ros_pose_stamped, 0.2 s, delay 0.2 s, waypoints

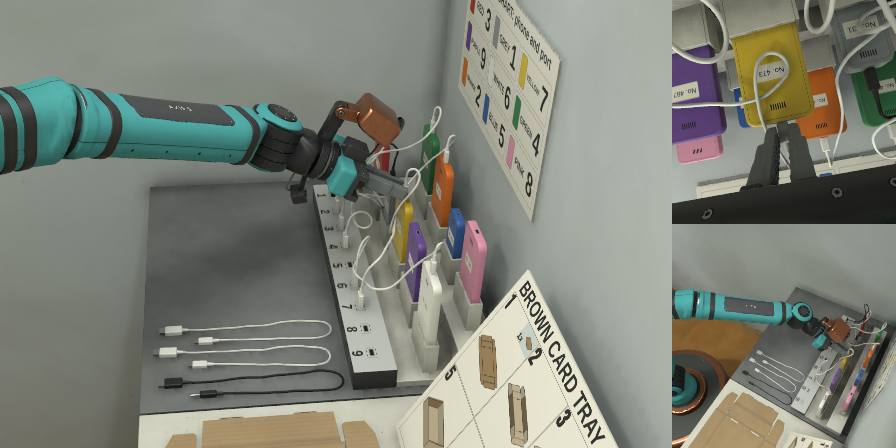R 885 -76 181, 74 -51 -44, 57 82 0, 11. Base. Camera -72 -940 976, 57 60 -56, 74 -67 3
pose: {position: {x: 0.8850, y: -0.0756, z: 0.1814}, orientation: {x: 0.252, y: 0.810, z: -0.158, w: 0.505}}
gripper: {position: 0.0110}
base: {forward: 0.0000, left: 0.0000, turn_left: 0.000}

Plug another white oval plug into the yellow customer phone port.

pose: {position: {x: 0.8855, y: -0.0756, z: 0.1808}, orientation: {x: 0.253, y: 0.814, z: -0.157, w: 0.499}}
gripper: {position: 0.0000}
base: {forward: 0.0001, left: 0.0000, turn_left: 0.000}
